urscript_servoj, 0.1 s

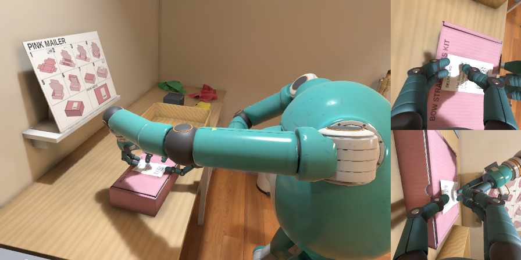R joints 52 38 -69 125 158 76 -96, 483 -14 118, 91 28 -31, 32 -1 95, 24, tips 0 -21 146, 12 20 147, -12 20 147. L joints 94 21 -71 38 111 -77 40, 588 -27 101, -15 -44 -88, -97 -10 22, 24, tips 0 21 146, 12 -19 147, -12 -21 145. Torso joints 461. Base. Camera 240 730 635, 18 -88 -44, -97 -23 7
servoj([0.9137, 0.6582, -1.2083, 2.1778, 2.7655, 1.3313, -1.6678]) # right
rq_move(206) # right
set_thumb([0.000, -0.021, 0.146]) # right
set_index([0.012, 0.020, 0.147]) # right
set_middle([-0.012, 0.020, 0.147]) # right
servoj([1.6324, 0.3742, -1.2410, 0.6665, 1.9379, -1.3394, 0.6917]) # left
rq_move(207) # left
set_thumb([0.000, 0.021, 0.146]) # left
set_index([0.012, -0.019, 0.147]) # left
set_middle([-0.012, -0.021, 0.145]) # left
set_torso([0.461])
set_base([0.000, 0.000, 0.0000])

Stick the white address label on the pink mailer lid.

servoj([0.9179, 0.6588, -1.2053, 2.1735, 2.7690, 1.3268, -1.6680]) # right
set_index([0.012, 0.021, 0.147]) # right
servoj([1.6227, 0.3546, -1.2423, 0.6218, 1.9368, -1.3439, 0.6609]) # left
rq_move(176) # left
set_thumb([0.000, 0.020, 0.146]) # left
set_middle([-0.012, -0.052, 0.151]) # left
set_torso([0.460])
set_base([0.000, 0.000, -0.0001])
